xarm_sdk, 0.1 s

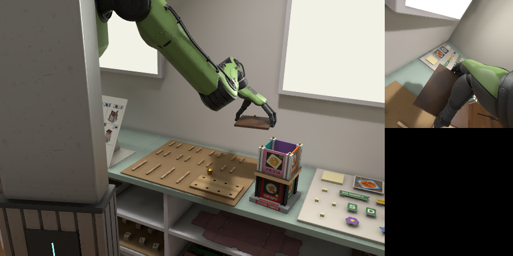R 411 -527 247, -2 -3 -100, -28 -96 3, 96, tips 15 -22 118, 21 114 120, 4 113 121, -12 113 118. Base. Camera -844 -392 685, 93 7 -35, 8 -100 1
arm.set_servo_cartesian([411.0, -527.2, 247.0, 178.2, 0.6, -16.5])
arm.set_gripper_position(850)
arm.move_thumb(14.6, -22.3, 117.6)
arm.move_index(21.2, 113.5, 119.5)
arm.move_middle(4.5, 113.2, 121.4)
arm.move_ring(-12.0, 113.1, 118.3)
base.move(0.0, 0.0, 0.0)

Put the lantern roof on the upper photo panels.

arm.set_servo_cartesian([410.8, -526.9, 247.7, 178.2, 0.6, -16.5])
arm.move_thumb(13.3, -16.3, 119.7)
arm.move_index(20.3, 108.8, 121.7)
arm.move_middle(4.8, 109.7, 122.2)
arm.move_ring(-12.2, 110.7, 119.1)
base.move(0.0, 0.0, -5.8)
